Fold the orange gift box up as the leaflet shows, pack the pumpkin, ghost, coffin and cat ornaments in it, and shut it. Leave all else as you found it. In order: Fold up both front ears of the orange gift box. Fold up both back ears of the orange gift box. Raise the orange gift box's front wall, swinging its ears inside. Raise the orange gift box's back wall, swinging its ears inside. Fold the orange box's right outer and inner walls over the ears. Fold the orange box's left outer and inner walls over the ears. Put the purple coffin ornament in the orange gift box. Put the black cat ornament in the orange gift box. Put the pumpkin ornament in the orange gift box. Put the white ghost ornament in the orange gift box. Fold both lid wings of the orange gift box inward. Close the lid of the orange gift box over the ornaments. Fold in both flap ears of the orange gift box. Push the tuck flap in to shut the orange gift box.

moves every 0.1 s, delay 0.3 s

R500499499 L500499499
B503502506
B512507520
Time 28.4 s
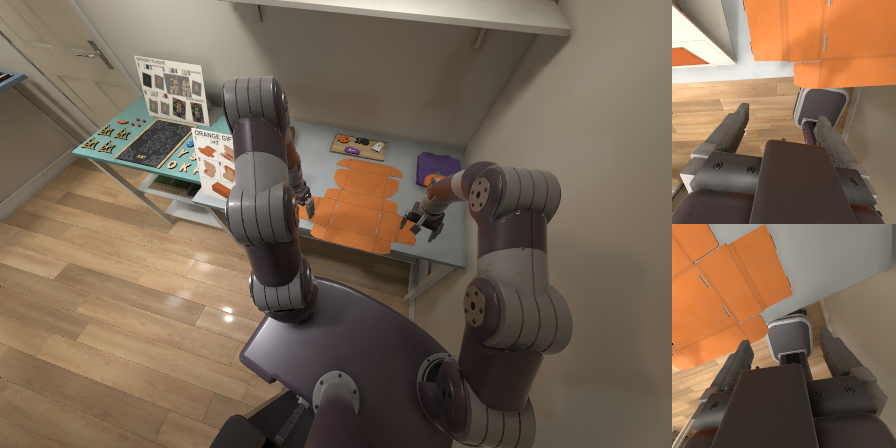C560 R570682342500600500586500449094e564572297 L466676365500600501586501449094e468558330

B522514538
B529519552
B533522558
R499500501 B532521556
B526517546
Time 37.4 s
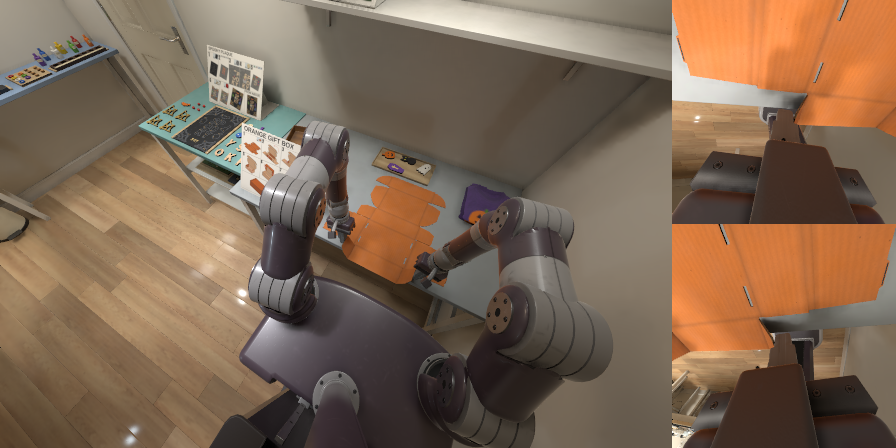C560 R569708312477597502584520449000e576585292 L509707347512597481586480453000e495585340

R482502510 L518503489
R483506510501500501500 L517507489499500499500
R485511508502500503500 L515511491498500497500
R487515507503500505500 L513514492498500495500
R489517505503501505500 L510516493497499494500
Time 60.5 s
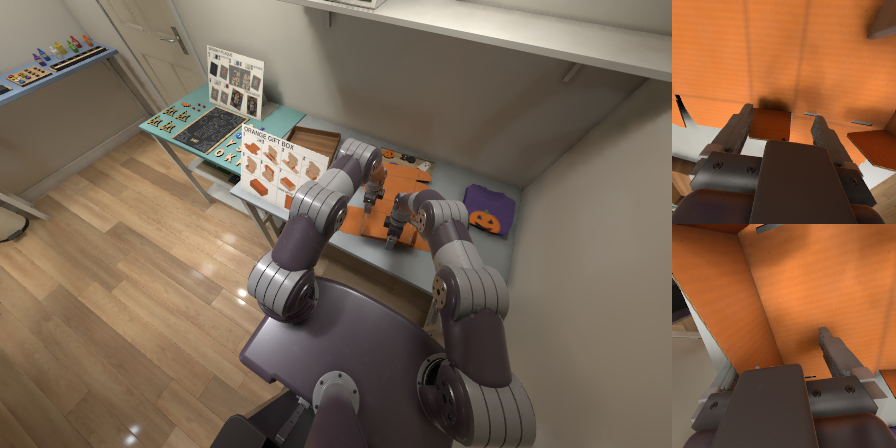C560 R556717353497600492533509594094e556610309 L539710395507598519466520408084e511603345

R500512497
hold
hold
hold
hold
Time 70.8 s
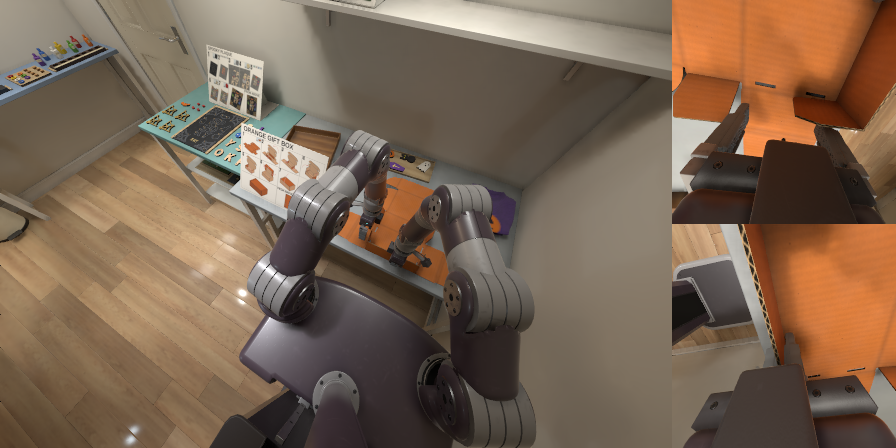C560 R556716326499600499550501587006e556592305 L533709363500600500451500413094e514589338

hold
hold
L497508497500501500500
L495517496
L496517497
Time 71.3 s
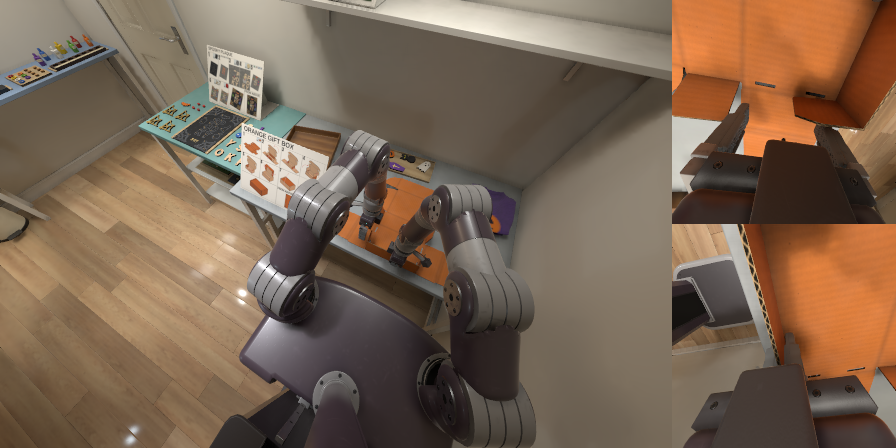C560 R556716326499600499550501587006e556592305 L533709362500600500451500413094e514589338

R500500499499500500515 L498512499
R502499502 L499511499
R504499506500500500526 L500510499
R506498509
R507498511500500500526 L499506498
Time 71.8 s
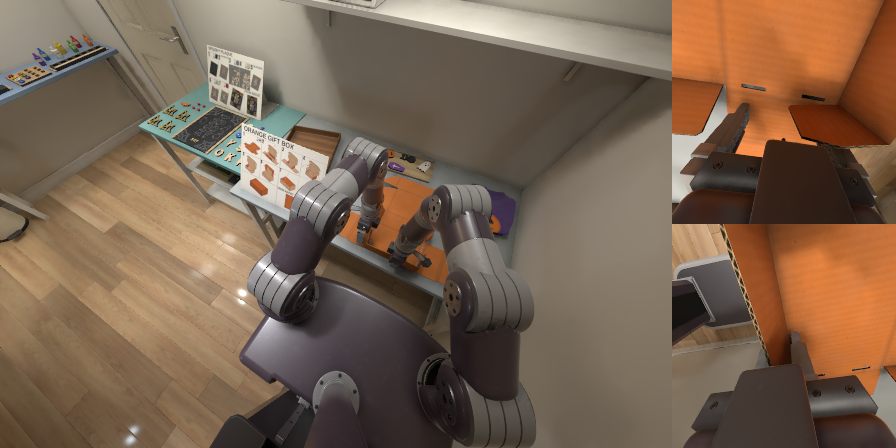C560 R556716327499600498550502587022e556592306 L531717362500600499450500413094e515596340

R508498514
R508498514499500500520
R508498514
R507498512499500501500
R504502507
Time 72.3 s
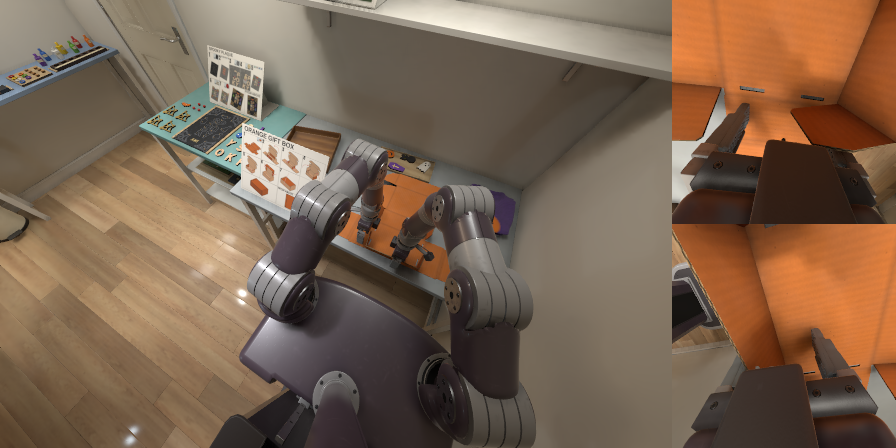C560 R560715333499600498550502587094e559594307 L532717363501600501450501413093e515596340

R502505504
R501506502500500500500
R501506501
R500506501
R500506501
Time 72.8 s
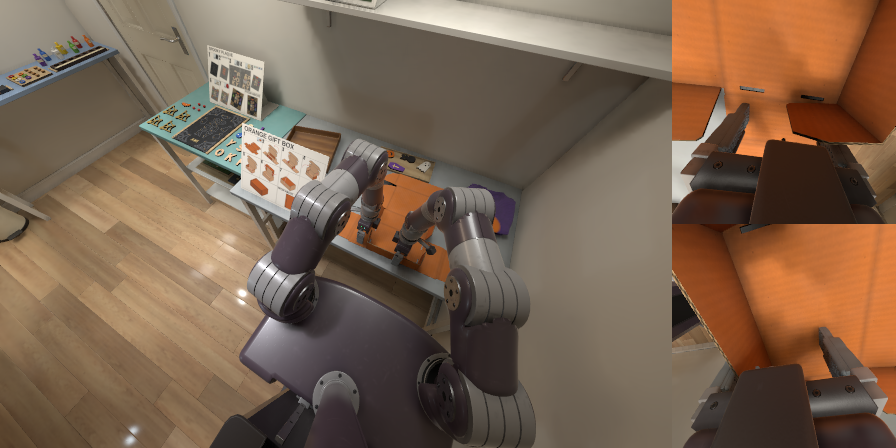C560 R562716337498600497550504587094e561597308 L532717363501600501450501413093e515596340

hold
hold
hold
R501506501498500501495 L500492510499500498460
R501506502498500501489 L502479524499500494460
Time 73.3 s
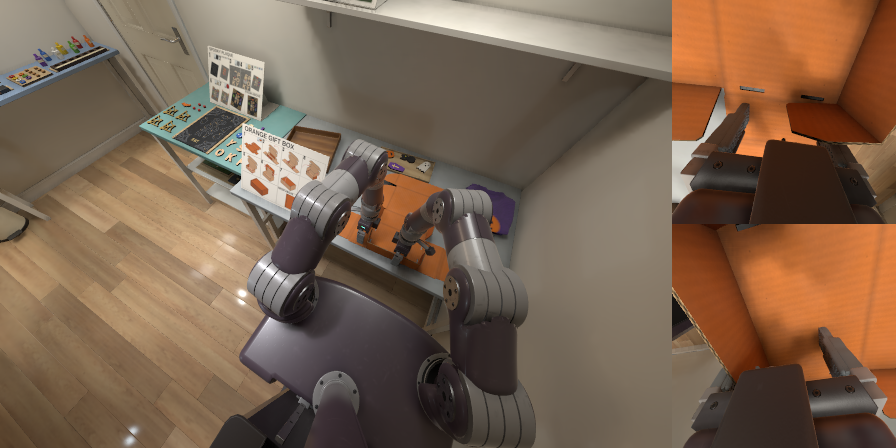C560 R562717338499600498550502587093e561598309 L532717363501600501450501413093e515596341

R501506501 L508476539499499489460
R500507500 L512483545499498486460
L518489547499498487460
L523492542500499490483
L526493522
